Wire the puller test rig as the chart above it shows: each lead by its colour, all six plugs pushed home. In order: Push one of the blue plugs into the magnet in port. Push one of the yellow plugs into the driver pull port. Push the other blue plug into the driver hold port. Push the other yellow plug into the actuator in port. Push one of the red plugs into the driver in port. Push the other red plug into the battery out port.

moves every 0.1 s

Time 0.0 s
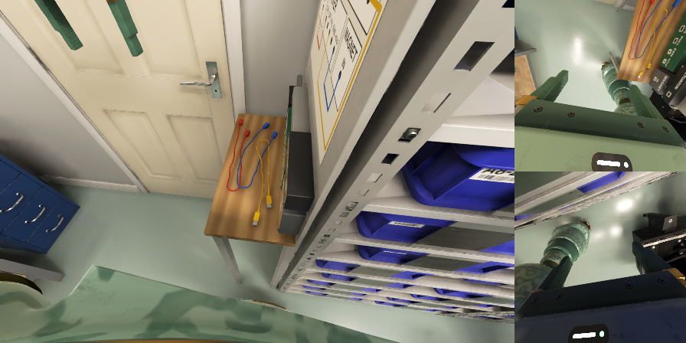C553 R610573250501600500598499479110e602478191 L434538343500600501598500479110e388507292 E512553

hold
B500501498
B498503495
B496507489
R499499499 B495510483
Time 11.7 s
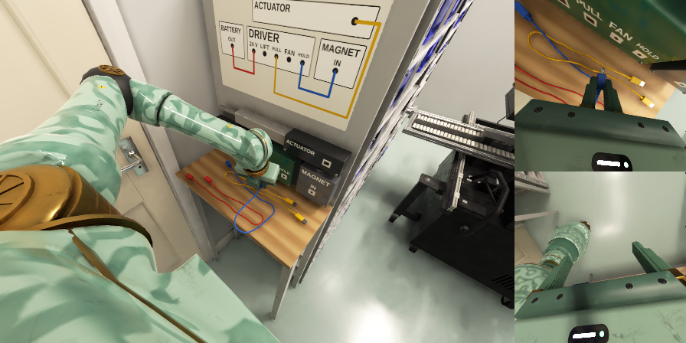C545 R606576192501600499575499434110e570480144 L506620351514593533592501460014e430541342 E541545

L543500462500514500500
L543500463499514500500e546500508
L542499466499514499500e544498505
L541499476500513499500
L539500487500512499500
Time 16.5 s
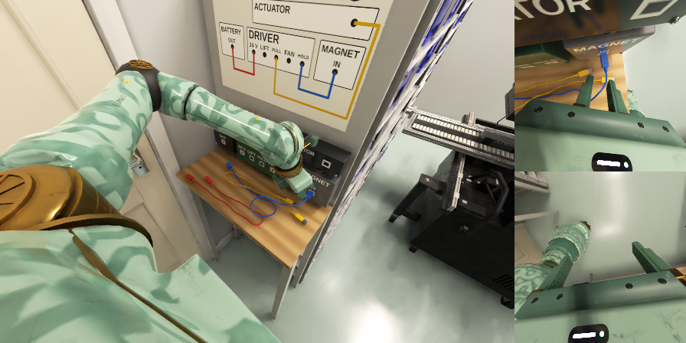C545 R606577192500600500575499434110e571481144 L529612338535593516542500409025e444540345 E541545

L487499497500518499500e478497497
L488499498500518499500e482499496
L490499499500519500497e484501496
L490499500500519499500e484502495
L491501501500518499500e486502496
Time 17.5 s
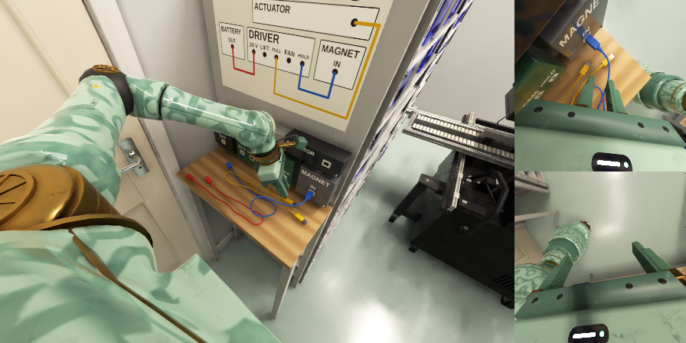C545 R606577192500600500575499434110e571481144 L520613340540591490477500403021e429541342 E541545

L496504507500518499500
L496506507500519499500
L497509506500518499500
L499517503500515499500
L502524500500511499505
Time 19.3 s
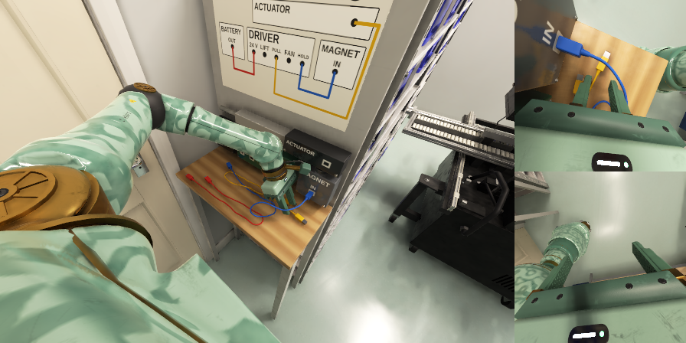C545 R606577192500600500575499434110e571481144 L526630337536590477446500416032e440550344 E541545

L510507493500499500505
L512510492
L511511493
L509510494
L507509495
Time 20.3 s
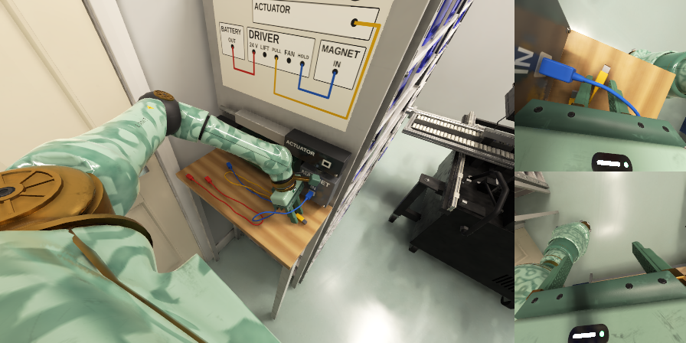C545 R606577192500600500575499434110e571481144 L532637334536590477446500416016e448554344 E541545

hold
hold
hold
hold
L490494505500497500500
L481489511500493500500
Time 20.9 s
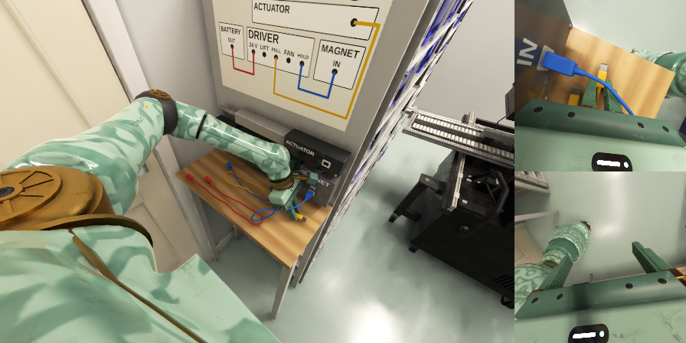C545 R606577192500600500575499434110e571481144 L529635335537591478449500414014e446553344 E541545

L475485515500489500500
L474485515500486500500
L477486513500483500500
L481488510500482501500
L483489509500481501500
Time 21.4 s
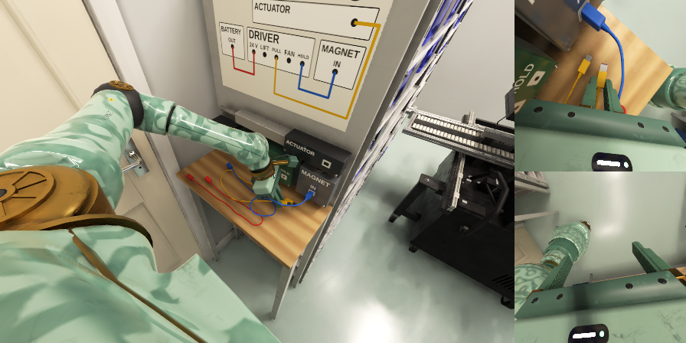C545 R606577192500600500575499434110e571481144 L518628342541591490475500403014e431548342 E541545

L483489509500481500500
L483490510500481500500
L483491511500481500500
L484494511500482500500
L484495511500482500500
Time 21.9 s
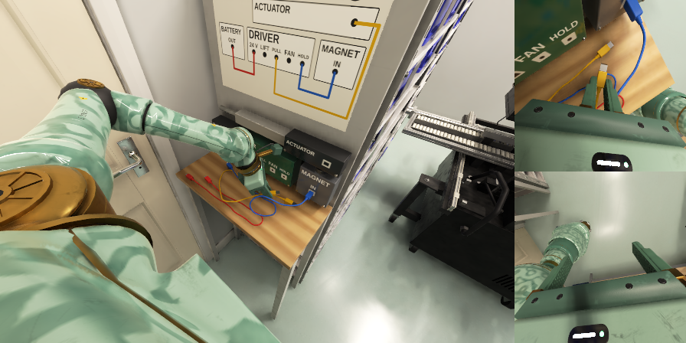C545 R606577192500600500575499434110e571481144 L509624348542591504510500400014e420546338 E541545

L484495511500482500500
L483495512500481500500
L483497513500481501500
L484498514500481501500
L484497514501481500500
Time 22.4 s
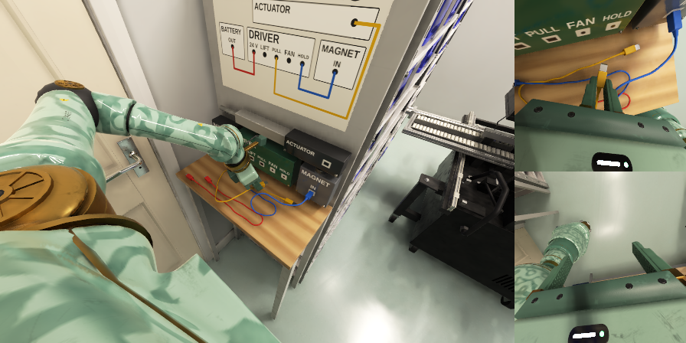C545 R606577192500600500575499434110e571481144 L500622354538591518543500410014e413545334 E541545

L484497514501481500500
L485497515500481500500
L488498517500482500500
L493499521500482500500e504498503
L499499523500483500500e511498507
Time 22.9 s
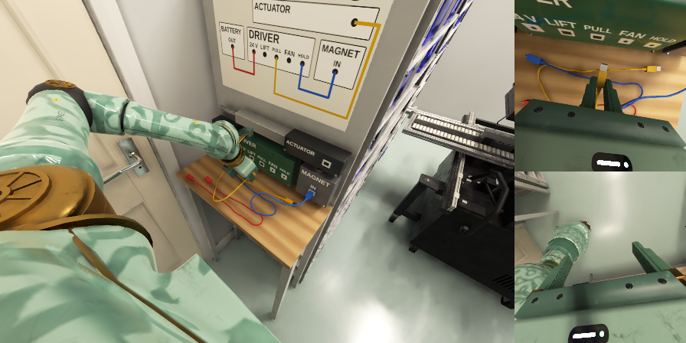C545 R606576192500600500575499434110e571481144 L495621364531591530570500429014e411545333 E541545

L506499523500489501500e516498510
L509499519500495501500
L507499511501498500500
hold
hold
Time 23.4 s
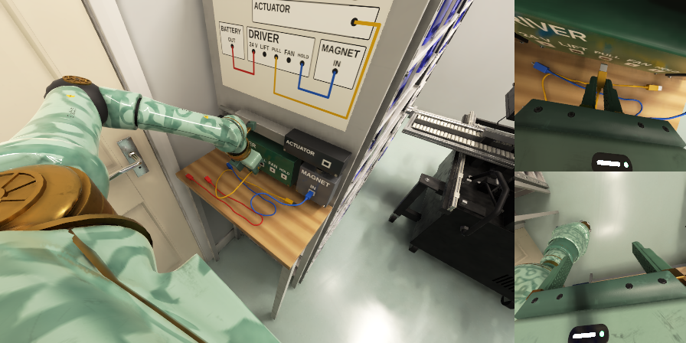C545 R606576192500600500575499434110e571481144 L497621370528591532576500435014e417544336 E541545

hold
hold
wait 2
L501500502498500501500
L503499504496500502500
L504499505497500502500
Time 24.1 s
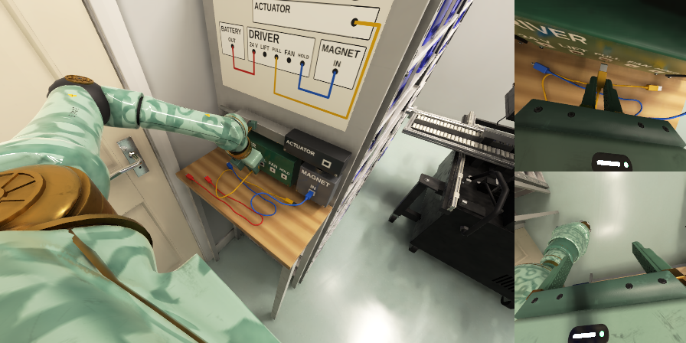C545 R606576192500600500575499434110e571481144 L498621371526592530576499435014e418544337 E541545

L504499504
L504499504
L504499504
L504500505
L505500506
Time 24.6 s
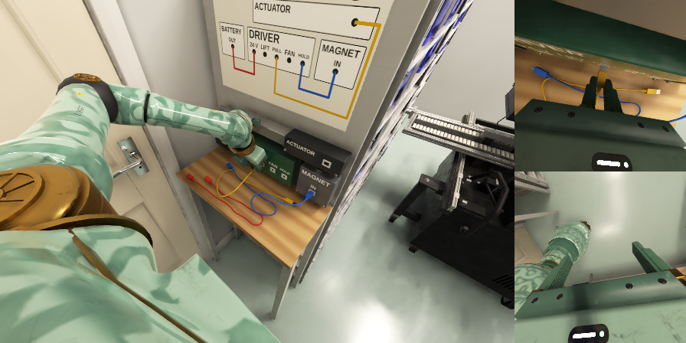C545 R606576192500600500575499434110e571481144 L500620373525592529576499435014e421544339 E541545

L506500507
L506500507
L506500507
hold
hold
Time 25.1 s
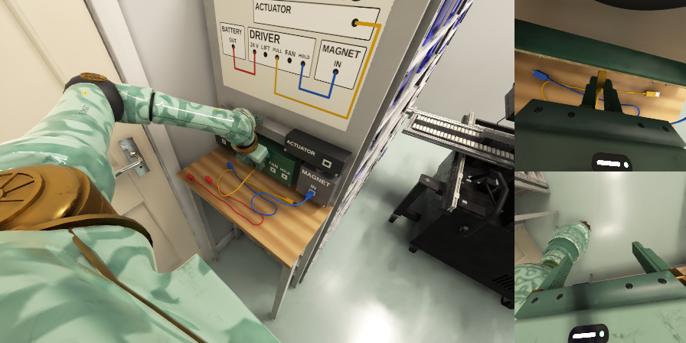C545 R606576192501600500575499434110e571481145 L501620375525593528576500435014e423544340 E541545

hold
L501500501
L499500499
hold
hold
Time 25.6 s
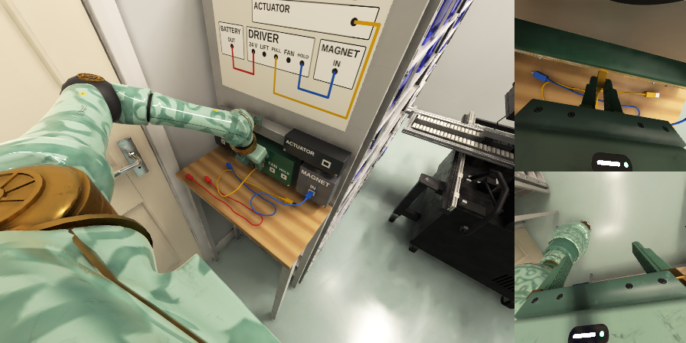C545 R606576192500600500575499434110e571481144 L501621374526592529576500435014e421544339 E541545

hold
hold
hold
L499500498
hold
L498499498
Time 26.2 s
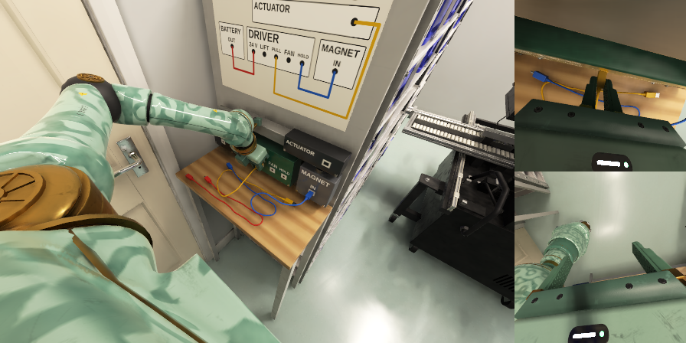C545 R606576192500600499575499434110e571481144 L501621374526592529576500435014e421544338 E541545

hold
hold
L498499498500500500516
hold
hold
L500500500
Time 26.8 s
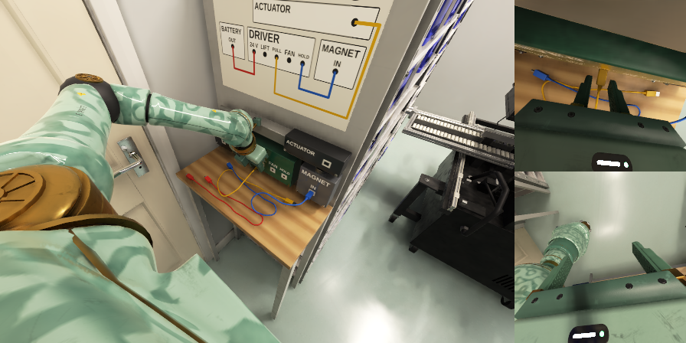C545 R606576192500600500575499434110e571481144 L500620374526592529576500435030e421544339 E541545

L499495499
L495484496502498499500
L489478496503494498503
L484481499502488498500
L481489502501483498504
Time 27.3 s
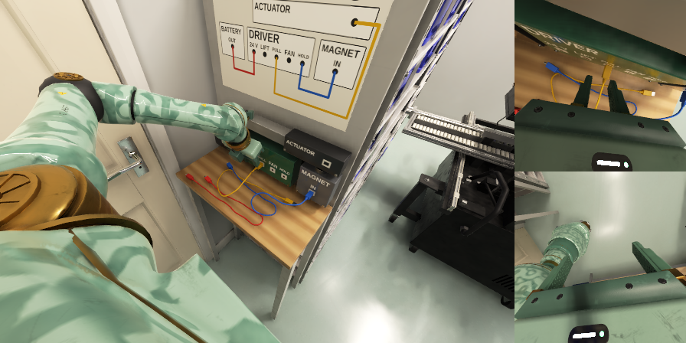C545 R606576192500600500575499434110e571481144 L495613373524590535583499444030e416542336 E541545

L480496504500481498500
L480499505499481499506
L480499505499481499500
L480499505500481499500
L481500505500482499500
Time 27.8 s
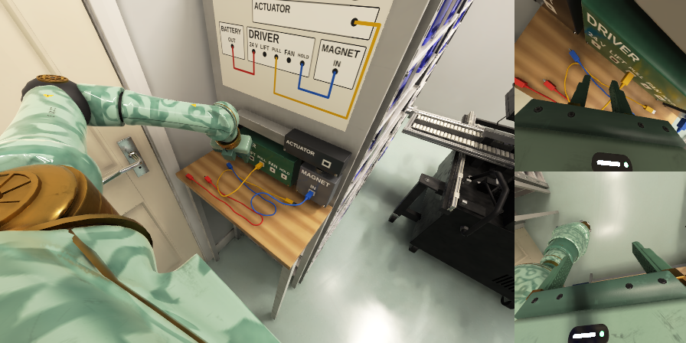C545 R606576192500600500575499434110e571481144 L485612375514590541597496476036e411542333 E541545

L481500505500482499504
L480501505500481499500
L481504506500481499500
L481508509500481499500
L484516513500483499503
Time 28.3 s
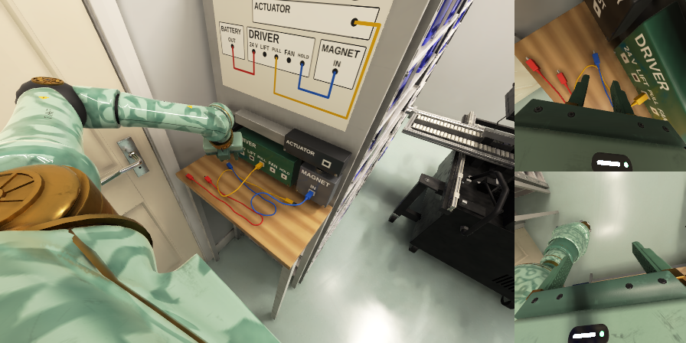C545 R606576192500600500575499434110e571481144 L475615379501590543599494509043e409543332 E541545

L488527519500486499500e512502508
L494533521500491499500
L499531520
L501523512
L501510505
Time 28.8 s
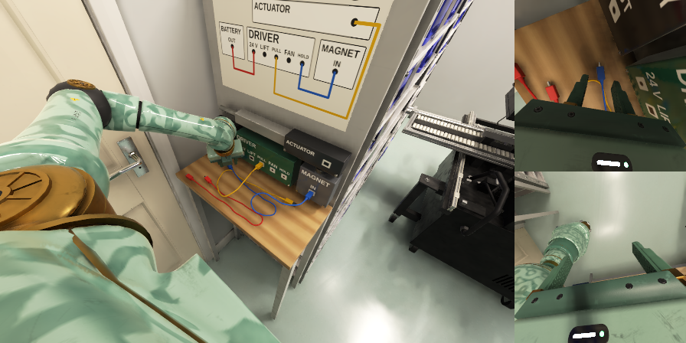C545 R606576192500600500575499434110e571481144 L473629388497590543598493520043e416546336 E541545

hold
hold
hold
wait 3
L501499500
hold
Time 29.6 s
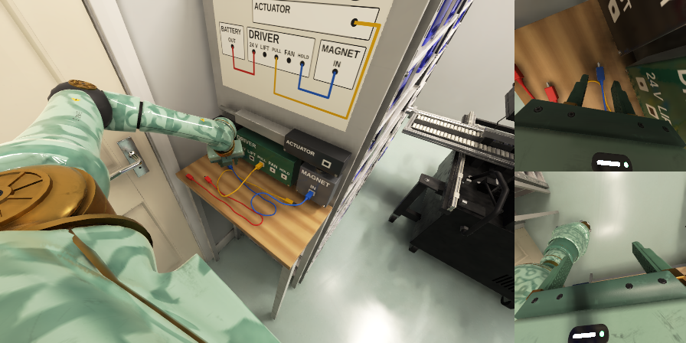C545 R606576192500600500575499434110e571481144 L473629388498590543598493520043e417546336 E541545

hold
hold
L498507504500500500504
L497515508500500500505
L498517508
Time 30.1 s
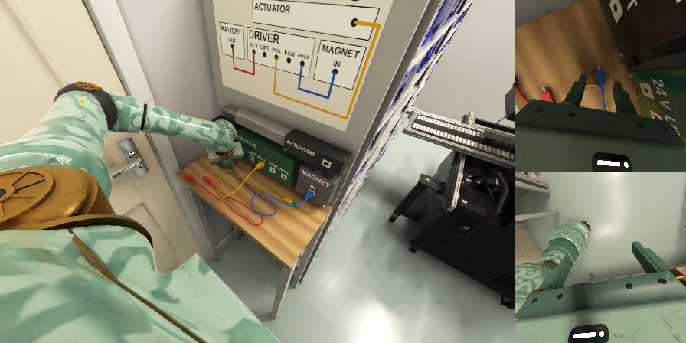C545 R606576192500600500575499434110e571481144 L473633391498590543598493520048e418547337 E541545

L498514506
L499508503500500500500
hold
hold
L500500500500500500493
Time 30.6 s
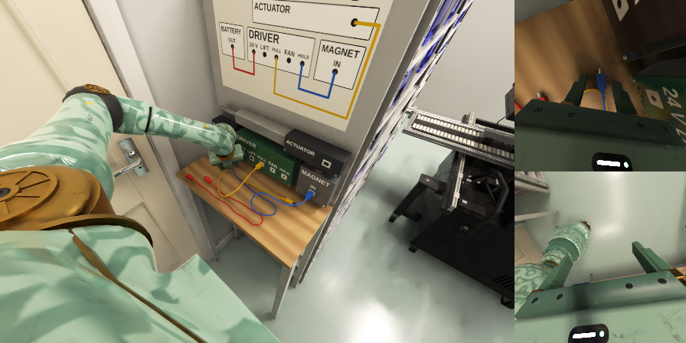C545 R606576192500600500575499434110e571481144 L473636392498590543598493520046e420548338 E541545

hold
L500500500500500500492
hold
L500499500500500500493
hold
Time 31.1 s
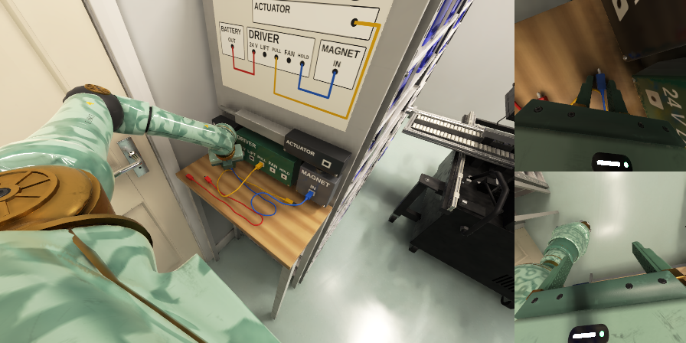C545 R606576192500600500575499434110e571481144 L473636392498590543598493520026e420548338 E541545

hold
L499500499500500500474
hold
hold
L500500500
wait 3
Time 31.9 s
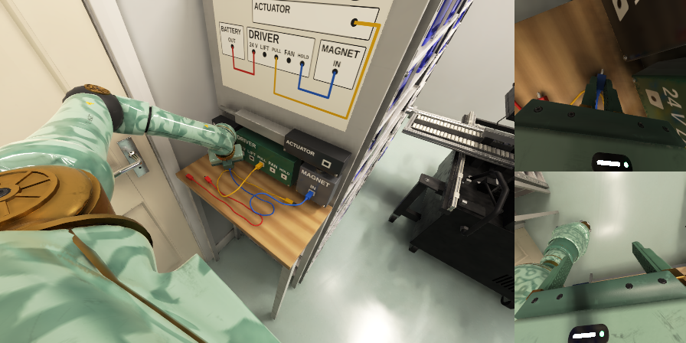C545 R606577192500600500575499434110e571481144 L473636392498590543598493520014e420548338 E541545

L500487499500502501500
L500474498500505503500
L503464494499508504500
L508462488499511504500
L517466479499515503500
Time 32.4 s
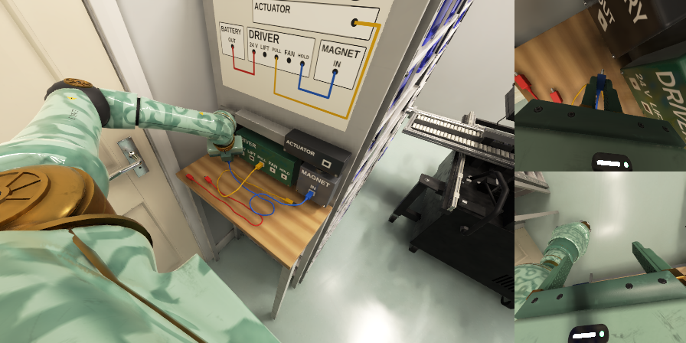C545 R606576192500600500575499434110e571481144 L474623389498591542600498509014e416545336 E541545

L524475472500518502500
L528485467500519502500e499495500
L530491464500519501500e503496502
L533494462499520500500e506496504
L533495461499520500500
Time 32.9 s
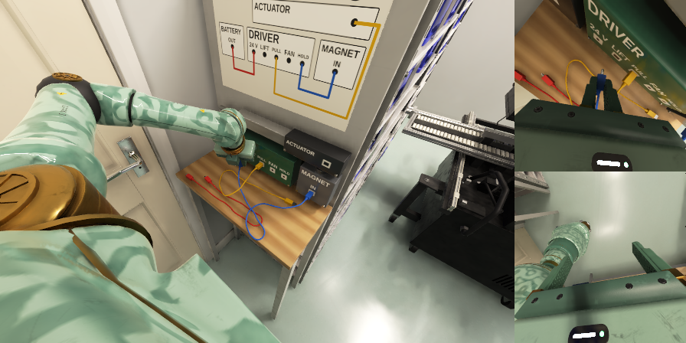C545 R606576192500600499575499434110e571481144 L488615372510590541597500475014e415542336 E541545

L532495461499520500500
L531495463500519499500
L533498465500519499500
L534503469499519500500
L532513483499515500500
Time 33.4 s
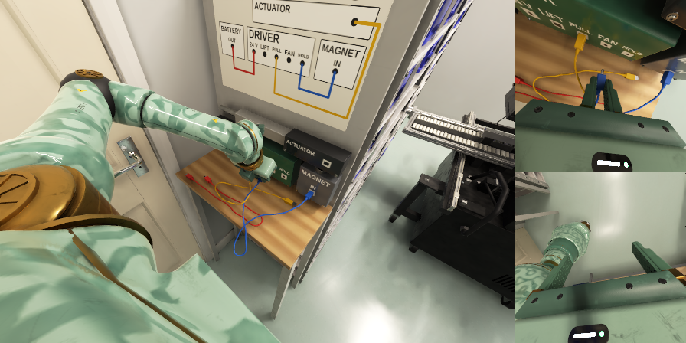C545 R606576192501600500575499434110e571481144 L506614353524591535582500443014e424543340 E541545

L529520498500511500500
L523517509500507499500
L517508512500503499500
L509502509
hold
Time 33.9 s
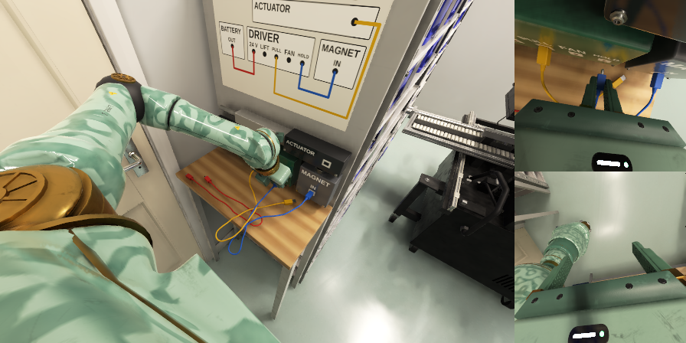C545 R606576192500600500575499434110e571481144 L516620355528591532575500434014e433545343 E541545

hold
hold
hold
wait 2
L502500503498500500500
L504500506497500500500
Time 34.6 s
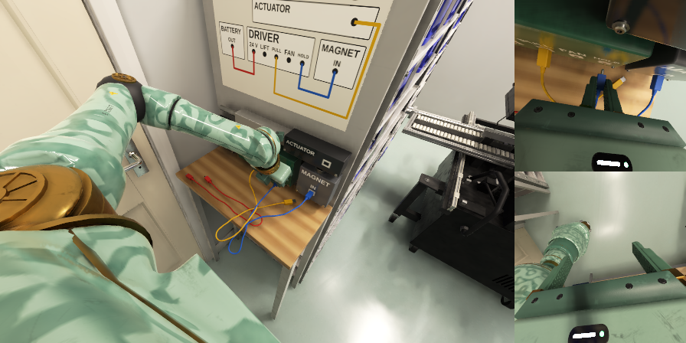C545 R606576192500600500575499434110e571481144 L517621356528591530576499435014e434545343 E541545

L505499506
L504499506
L504499505e507495502
L505499506e507495502
L506500508500500500500e506500501
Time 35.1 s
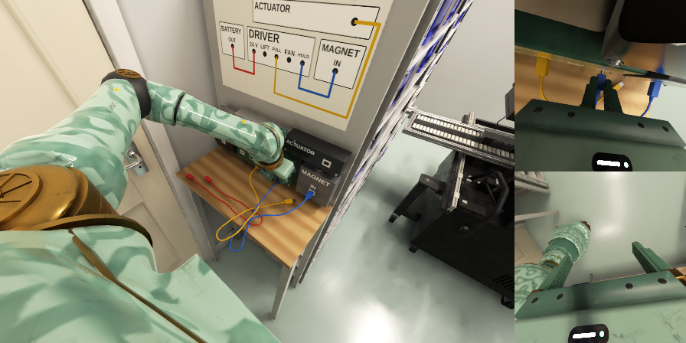C545 R606576192501600500575499434110e571481144 L519620359527592529576498434014e436544344 E541545

L506500509e505501501
L505500508
hold
L503500505
hold
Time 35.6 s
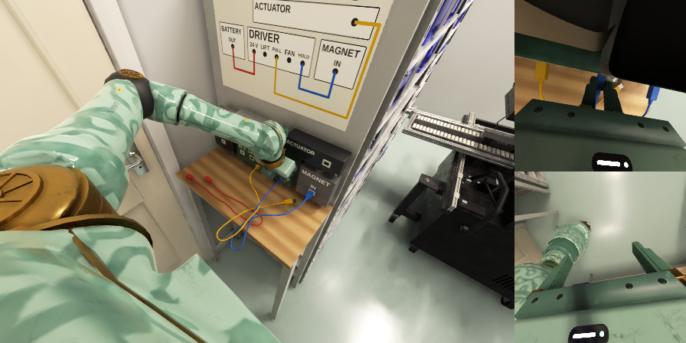C545 R606576192501600500575499434110e571481145 L520620360527592528575498434014e438544344 E541545

hold
L500500502
L498500500
L498500499
hold
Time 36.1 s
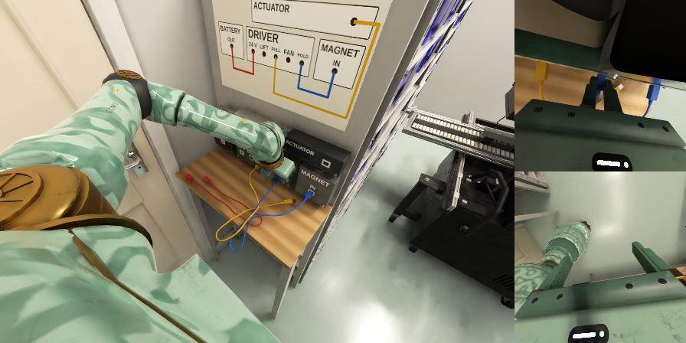C545 R606576192500600500575499434110e571481144 L520620359528591529575498434014e436544344 E541545

hold
L499500499500500501516
hold
hold
hold
L498494498
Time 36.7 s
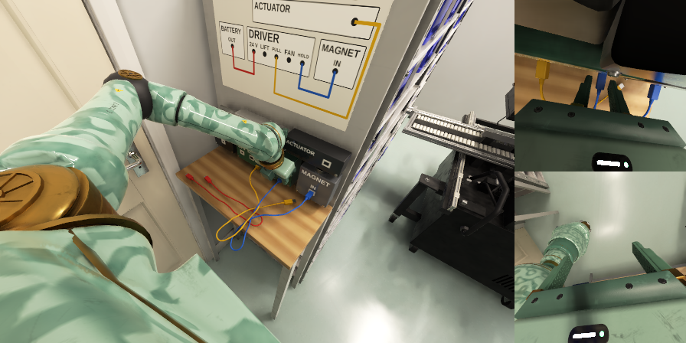C545 R606576192500600500575499434110e571481144 L520620359527592529575499434030e437544344 E541545

L496485495501501500500
L496480491502505500500
L496482485502511501500
L497488483501515503497
L499494483501517503500
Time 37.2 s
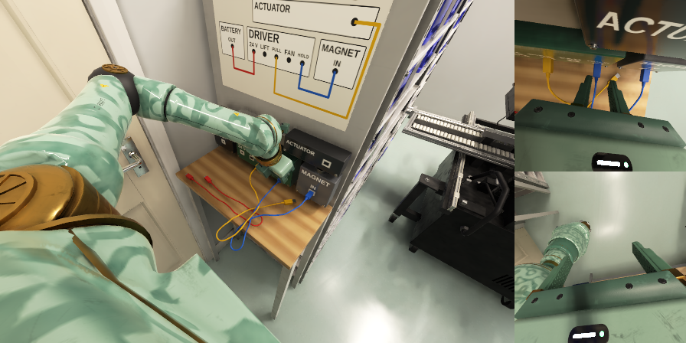C545 R606576192500600500575499434110e571481144 L518613354530591528566502425028e432541343 E541545

L500498484500517503500
L499499484500518503500
L499500485500518503500
L500502485500517503500
L501505486500517504500
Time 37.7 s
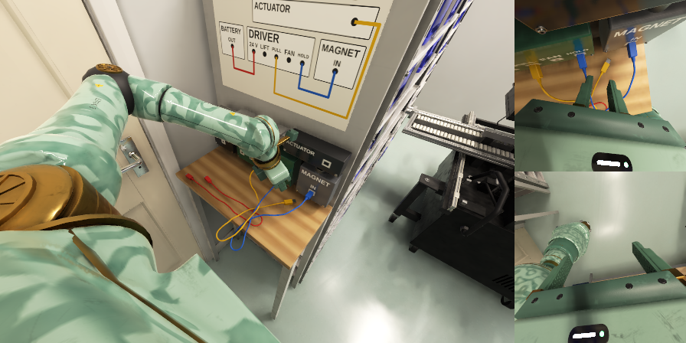C545 R606576192500600500575499434110e571481144 L518612346532593519539505408027e431541342 E541545

L502509488500517504500
L505517494500515503500
L509528502500511502500e516508504
L511533508500507501500
L511530510
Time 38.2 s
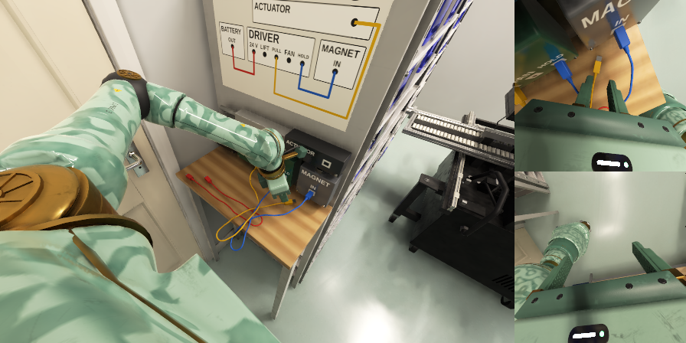C545 R606576192501600500575499434110e571481144 L521624344531594512516507401027e437545344 E541545

L508521508
L504509504
hold
hold
hold
hold
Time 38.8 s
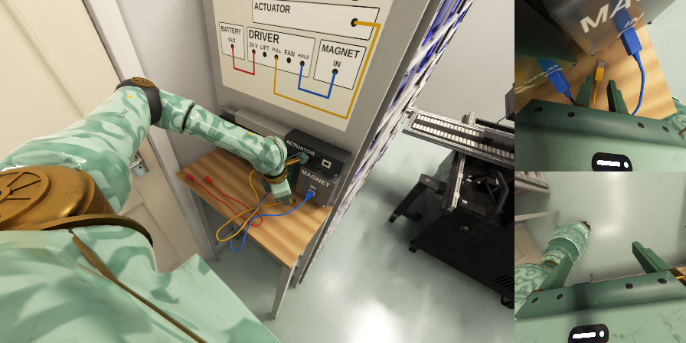C545 R606576192500600500575499434110e571481144 L523629346531594511515507401027e440547344 E541545

L501506502500494500497
L502513504500488500500
L503517503500489500500
L504515502500494500500
L502510501
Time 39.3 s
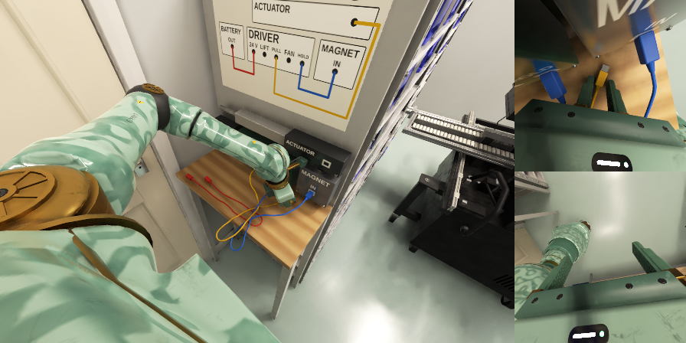C545 R606576192500600500575499434110e571481144 L525635348529594515528507404024e444551344 E541545

hold
hold
hold
L500499500500500500476
hold
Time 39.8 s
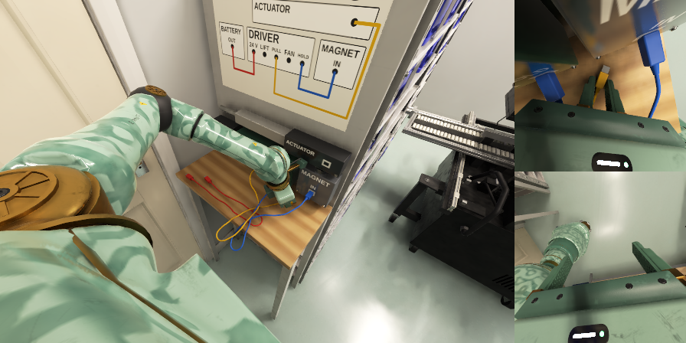C545 R606576192500600500575499434110e571481144 L525636348529594515529507404014e444551344 E541545

hold
hold
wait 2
L500488499499498499500
L500475498498496499500
L500464495497494499500
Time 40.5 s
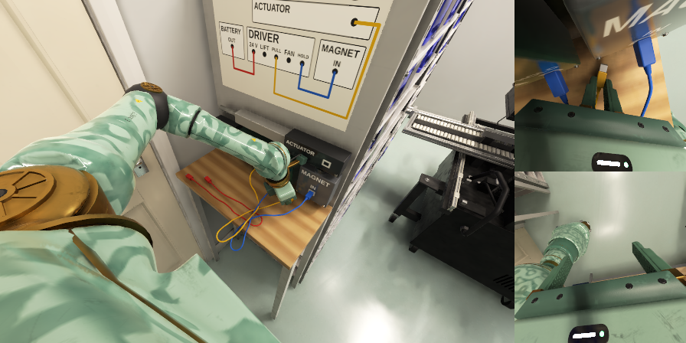C545 R606576192500600500575499434110e571481144 L525631348530594515531505405014e442549344 E541545

L501460492496492499500
L504456488497489499500e499478501
L506454483498487499500e505476501
L508454478498485500500e510472502
L509454475499483500500e518472501
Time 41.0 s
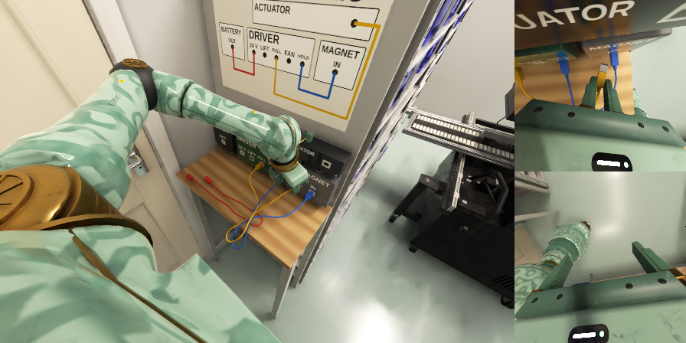C545 R606577192500600499575499434110e571481144 L527609340529594517550500413014e442538345 E541545

L509455475500482501500e521470501
L511456477500482501500
L515466486500483501500
L520473497500486500500
L519487507500491500500
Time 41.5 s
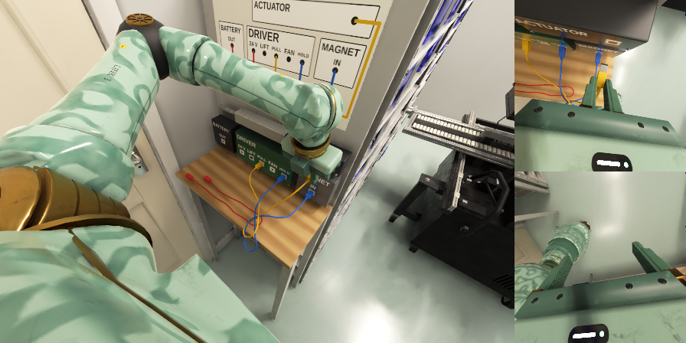C545 R606576192501600500575499434110e570480144 L534589332522595524573500432014e455523344 E541545

L515495512
L508499509
L503499503
hold
hold
